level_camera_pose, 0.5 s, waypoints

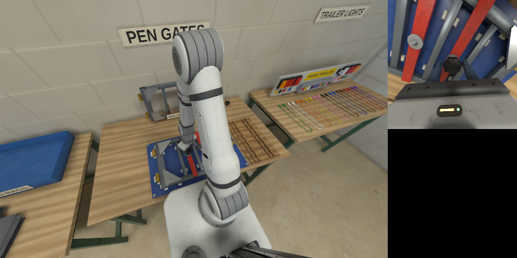R -36 704 399, 0 100 0, -62 0 -79, 51. Base. Camera 776, 0 78 63, 100 0 0
R491676350500600500438500421051 B500500500

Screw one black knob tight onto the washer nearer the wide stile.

R491676350500600500551500414051 B499500500
